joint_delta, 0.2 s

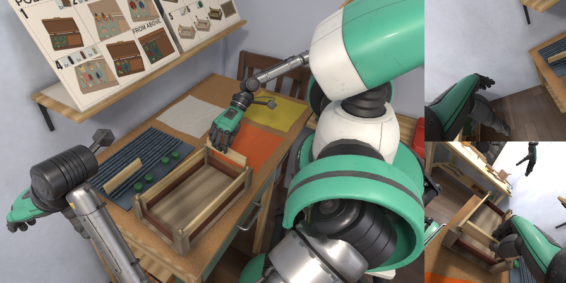R joints 1 90 -16 131 111 -36 -49, 345 -181 931, 7 18 -98, 33 93 19, 3, tips 15 39 125, 21 57 126, 4 57 126, -13 63 121, -28 65 109. L joints 48 41 -6 108 43 -106 17, 522 322 1111, 0 0 -100, -100 0 0, 96, tips 15 12 123, 21 -106 124, 4 -106 125, -13 -107 122, -28 -104 102. Torso joints 284. Base. Camera 146 525 1585, 25 -72 -65, -94 -33 0

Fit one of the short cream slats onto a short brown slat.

R500500501505489500512497t501514495i499492497m500494498r500500500l500500500 B500500500
